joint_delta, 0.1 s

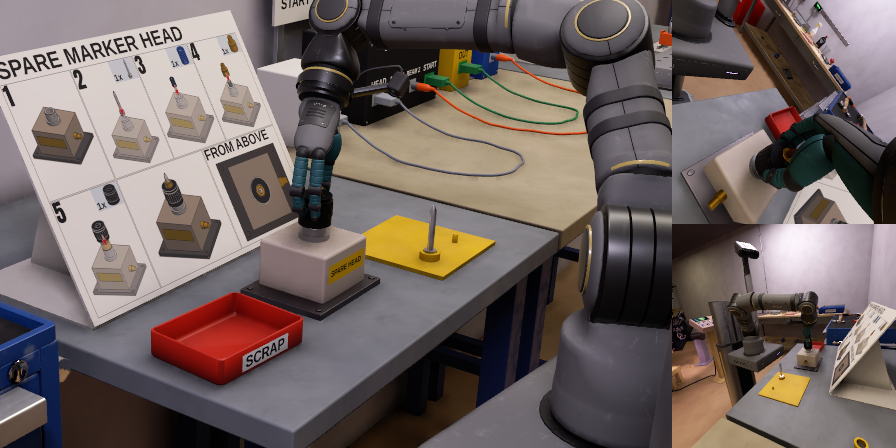R joints -122 -52 -106 81 -13 88 -100, 457 -8 108, 1 0 -100, -38 92 0, 30, tips 13 16 104, 20 59 106, 4 58 105. Torso joints 515. Base. Camera -309 904 536, 59 -73 -36, -77 -64 5

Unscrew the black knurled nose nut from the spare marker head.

R391456480396429660335485t503529491i498483494m500485494 B500500500
